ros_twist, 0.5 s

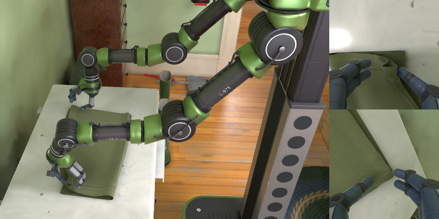R 737 -187 901, 52 -7 -85, 75 -44 50, 35, tips 0 -27 145, 12 26 146, -12 25 146. L 682 251 891, -23 3 -97, 93 -29 -23, 48, tips 0 34 145, 12 -32 147, -12 -32 147. Base. Camera 395 1163 1929, -2 -79 -61, -100 0 4

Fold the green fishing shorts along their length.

right_twist: {linear: {x: -0.004, y: -0.004, z: 0.064}, angular: {x: -0.08, y: -0.13, z: 0.06}}
right_gripper: {position: 0.035}
right_thumb: {thumb_x: 0.000, thumb_y: 0.000, thumb_z: 0.000}
right_index: {index_x: 0.000, index_y: 0.000, index_z: 0.000}
right_middle: {middle_x: 0.000, middle_y: 0.000, middle_z: 0.000}
left_twist: {linear: {x: 0.028, y: -0.003, z: 0.006}, angular: {x: -0.02, y: -0.16, z: 0.00}}
left_gripper: {position: 0.065}
left_thumb: {thumb_x: 0.000, thumb_y: 0.000, thumb_z: 0.000}
left_index: {index_x: 0.000, index_y: 0.000, index_z: 0.000}
left_middle: {middle_x: 0.000, middle_y: 0.000, middle_z: 0.000}
cmd_vel: {linear: {x: 0.000, y: 0.000}, angular: {z: 0.000}}
